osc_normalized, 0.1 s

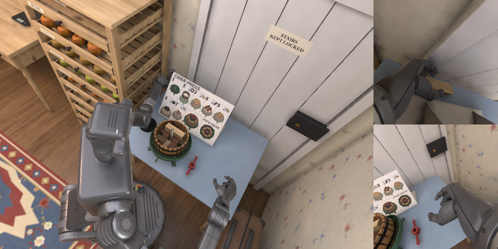R 481 -60 219, -7 82 -57, 100 9 0, 25, tips 15 19 124, 15 75 125, 7 43 74, -10 40 66, -21 39 59. L 477 628 64, 75 -53 -40, -39 -84 37, 46, tips 15 -16 124, 24 -77 126, 7 -78 125, -10 -41 66, -21 -39 60. Base. Camera 124 -355 1225, 21 51 -83, 97 -19 13

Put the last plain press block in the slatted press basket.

[0.000, 0.000, 0.000, 0.000, 0.000, 0.000, 0.48, 0.000, 0.000, 0.000, 0.000, 0.000, 0.000, 0.000, 0.000, 0.000, 0.000, 0.000, 0.000, 0.000, 0.000, 0.000, 0.001, -0.004, -0.039, 0.063, 0.004, -0.056, 0.02, 0.000, 0.000, 0.000, 0.000, 0.000, 0.000, 0.000, 0.000, 0.000, 0.000, 0.000, 0.000, 0.000, 0.000, 0.000, 0.000, 0.000, 0.000]
